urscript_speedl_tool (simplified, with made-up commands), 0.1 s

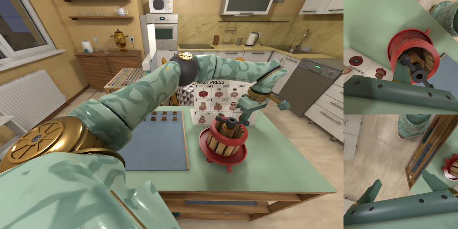R 413 186 -91, 0 100 0, -65 0 76, 110. L 318 350 373, 0 100 0, -93 0 -37, 0. Base. Head 50 40. Camera 564, 0 64 77, 100 0 0

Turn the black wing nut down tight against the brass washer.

right: speedl(in_tool([0.000, 0.000, 0.000, 0.00, 0.00, 0.00]), a=5)
right: rq_move(0)
left: speedl(in_tool([0.144, 0.151, 0.005, 0.00, 0.00, 0.00]), a=5)
left: rq_move(254)
set_base([0.000, 0.000, 0.00])
set_head([0.00, 0.00])
